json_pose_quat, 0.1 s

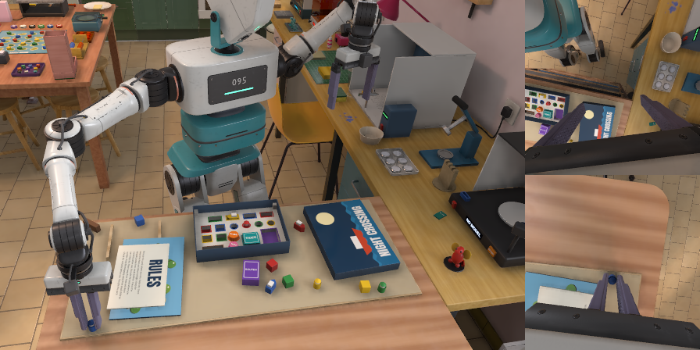R 516 -585 37, 11 -5 -99, -39 -92 0, 19. L 337 284 335, 0 0 -100, 0 100 0, 128. Base. Camera 1193 -567 931, -67 43 -61, 51 86 5
{"right": {"position": [0.516, -0.585, 0.037], "rotation": [0.013, 0.979, -0.197, 0.059], "gripper": 0.019}, "left": {"position": [0.337, 0.284, 0.335], "rotation": [0.000, 0.000, 1.000, 0.000], "gripper": 0.128}, "base": [0.000, 0.000, 0.000]}

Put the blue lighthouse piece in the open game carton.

{"right": {"position": [0.515, -0.583, 0.046], "rotation": [0.012, 0.979, -0.197, 0.059], "gripper": 0.015}, "left": {"position": [0.337, 0.284, 0.336]}}
